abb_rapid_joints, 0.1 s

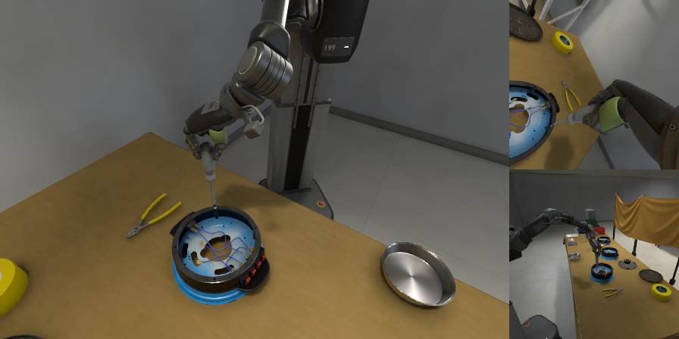R joints 127 19 -11 65 136 73 -75, 484 -448 262, -14 1 -99, -35 -93 4, 18, tips 19 32 113, 25 65 113, 9 66 114, -12 41 61, -26 46 51. Torso joints 832. Camera 909 -435 579, -73 16 -66, 20 98 2
MoveAbsJ [127.0,19.2,-11.0,64.7,135.6,73.2,-74.8], vmax, fine, tool0;
g_MoveTo 17.7;
Set_thumb [18.9,31.6,112.9];
Set_index [24.8,65.3,113.2];
Set_middle [8.8,65.7,114.2];
Set_ring [-12.0,40.8,61.0];
Set_little [-26.0,45.9,50.6];
Set_torso [831.8];

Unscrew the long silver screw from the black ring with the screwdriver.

MoveAbsJ [122.7,20.1,-9.9,57.2,138.8,80.1,-72.2], vmax, fine, tool0;
g_MoveTo 2.7;
Set_thumb [22.9,70.1,92.0];
Set_index [22.7,46.0,107.3];
Set_middle [5.6,46.5,106.4];
Set_ring [-12.1,41.3,60.8];
Set_little [-25.9,46.0,50.5];
